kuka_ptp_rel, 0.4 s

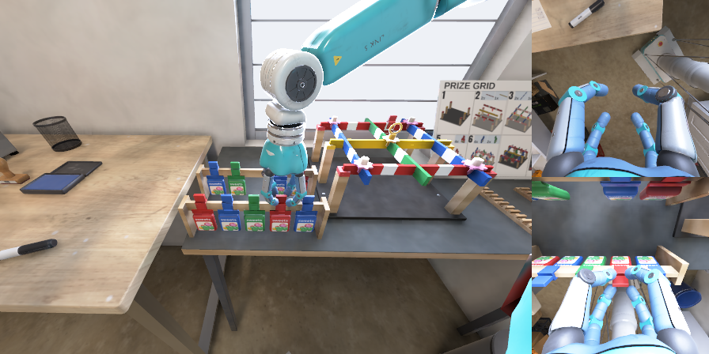R joints 70 54 -95 113 -107 63 64, 372 -221 871, -1 1 -100, -98 -21 1, 24, tips 0 -17 123, 18 0 124, 0 21 123, -18 0 124. L joints 84 78 -78 126 -81 82 -22, 366 283 1082, 0 0 -100, 6 -100 0, 48, tips 0 31 123, 31 0 123, 0 -31 123, -31 0 123. Torso joints 533. Base. Head -32 38. Camera 149 -46 1139, 67 -42 -62, -53 -85 0

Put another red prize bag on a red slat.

R: PTP_REL {A1 -0.23, A2 -0.08, A3 -0.09, A4 -0.11, A5 -0.27, A6 -0.15, A7 0.03}
R: GRIP(9.5)
R: SET_thumb({thumb_x 0.0, thumb_y 6.2, thumb_z 0.1})
R: SET_index({index_x -6.7, index_y 0.0, index_z 0.3})
R: SET_middle({middle_x 0.0, middle_y -6.3, middle_z 0.6})
R: SET_ring({ring_x 6.7, ring_y 0.0, ring_z 0.3})
L: GRIP(48.2)
